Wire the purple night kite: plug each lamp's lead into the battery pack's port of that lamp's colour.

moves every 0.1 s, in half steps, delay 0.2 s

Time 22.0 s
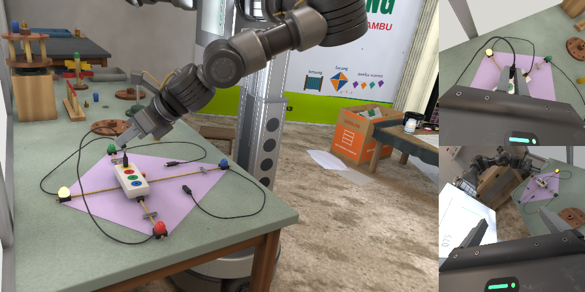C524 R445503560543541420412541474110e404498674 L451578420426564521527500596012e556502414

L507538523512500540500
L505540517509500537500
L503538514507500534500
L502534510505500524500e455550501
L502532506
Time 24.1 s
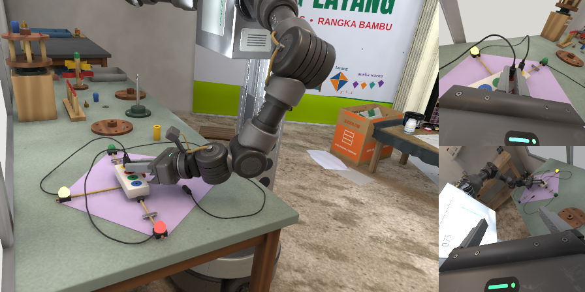C524 R445503560543541419412540474110e404498674 L453597427406523526527501596012e544524416

hold
L500510500
L500498500
L500496500
hold
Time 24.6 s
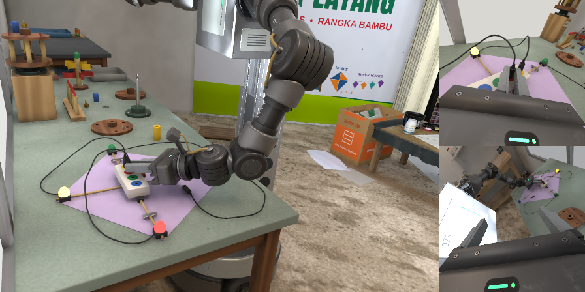C524 R445503560543541419412540474110e404498674 L453597427406522526527501596012e544525416

hold
L502496499500500500522
L502498499
hold
hold
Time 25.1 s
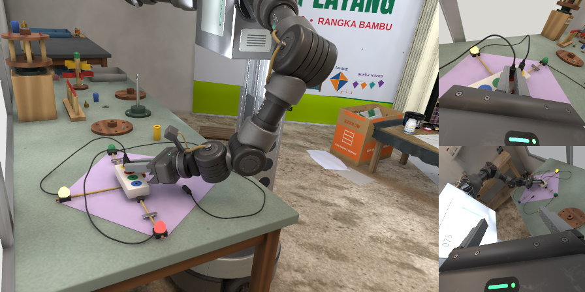C524 R445503560543541419412541474110e404498674 L453597427407525526527500596013e544523415

hold
L520486496
L539470491498502501500
L545462488488508496500
L535466495478516494500
